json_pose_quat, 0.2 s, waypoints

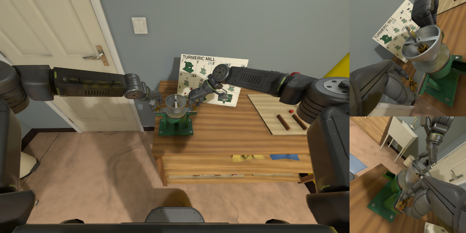R 570 -96 169, 1 1 -100, 3 100 1, 5, tips 1 26 102, 16 49 106, 5 38 53, -9 36 47, -18 35 43. L 572 90 169, -1 0 -100, -86 51 1, 23, tips 14 -15 105, 13 -64 106, 5 -37 59, -8 -34 53, -18 -34 47. Base. Head 0 49. Camera 138 0 599, 65 0 -76, 0 -100 0
{"right": {"position": [0.570, -0.096, 0.169], "rotation": [0.006, 0.016, 1.000, 0.003], "gripper": 0.005, "thumb": [0.001, 0.026, 0.102], "index": [0.016, 0.049, 0.106], "middle": [0.005, 0.038, 0.053], "ring": [-0.009, 0.036, 0.047], "little": [-0.018, 0.035, 0.043]}, "left": {"position": [0.572, 0.090, 0.169], "rotation": [0.004, 0.497, -0.868, -0.002], "gripper": 0.023, "thumb": [0.014, -0.015, 0.105], "index": [0.013, -0.064, 0.106], "middle": [0.005, -0.037, 0.059], "ring": [-0.008, -0.034, 0.053], "little": [-0.018, -0.034, 0.047]}, "base": [0.000, 0.000, 0.000], "head": [0.000, 0.850]}

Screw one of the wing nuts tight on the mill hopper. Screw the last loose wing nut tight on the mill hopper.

{"right": {"position": [0.570, -0.095, 0.183], "rotation": [0.005, -0.019, 1.000, -0.001], "gripper": 0.021, "thumb": [0.008, 0.014, 0.104], "index": [0.015, 0.066, 0.105], "middle": [0.005, 0.038, 0.058], "ring": [-0.009, 0.035, 0.050], "little": [-0.018, 0.034, 0.046]}, "left": {"position": [0.572, 0.090, 0.181], "rotation": [0.005, 0.527, -0.850, -0.002], "gripper": 0.029, "thumb": [0.009, -0.011, 0.104], "index": [0.013, -0.065, 0.106], "middle": [0.005, -0.037, 0.063], "ring": [-0.008, -0.034, 0.054], "little": [-0.018, -0.034, 0.048]}, "head": [0.002, 0.850]}
